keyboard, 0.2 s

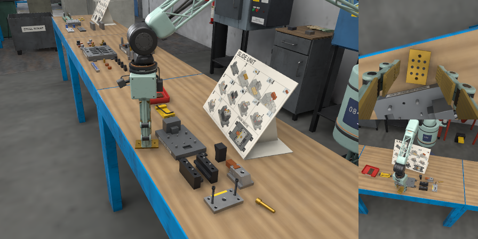R -109 535 886, 0 100 0, -8 0 100, 81. Camera 580, 1 47 88, 100 -1 0

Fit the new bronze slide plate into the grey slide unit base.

> f12 x20
